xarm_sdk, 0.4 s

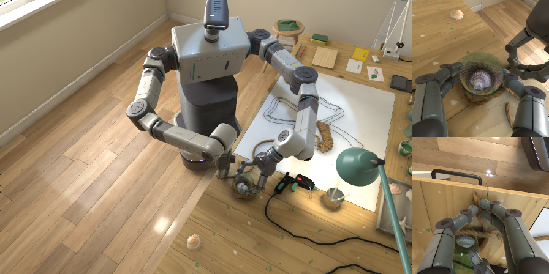R 732 -116 20, 1 1 -100, -83 56 0, 3, tips 0 -13 147, 12 7 147, -12 8 148. L 819 -63 62, 12 -72 -68, -99 -17 0, 66, tips 0 43 145, 12 -39 146, -12 -40 146. Camera 1262 -301 945, -62 14 -77, 26 96 -4
right.set_servo_cartesian([731.7, -116.5, 20.1, -179.9, 0.9, -123.9])
right.set_gripper_position(21)
right.move_thumb(0.0, -12.8, 147.0)
right.move_index(11.5, 6.9, 147.2)
right.move_middle(-11.5, 8.1, 147.8)
left.set_servo_cartesian([818.9, -62.7, 61.8, 179.9, -47.1, -80.0])
left.set_gripper_position(442)
left.move_thumb(0.0, 43.4, 145.4)
left.move_index(11.5, -38.9, 146.4)
left.move_middle(-11.5, -39.7, 146.5)

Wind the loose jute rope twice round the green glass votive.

right.set_servo_cartesian([762.3, -127.9, 24.2, -178.7, 3.6, -108.3])
right.set_gripper_position(0)
right.move_thumb(0.0, -4.6, 144.0)
right.move_index(11.5, 0.9, 144.9)
right.move_middle(-11.5, 1.6, 144.9)
left.set_servo_cartesian([818.9, -62.4, 62.1, 179.9, -47.1, -80.0])
left.set_gripper_position(341)
left.move_thumb(0.0, 26.3, 143.5)
left.move_index(11.5, -26.4, 144.5)
left.move_middle(-11.5, -26.2, 144.6)
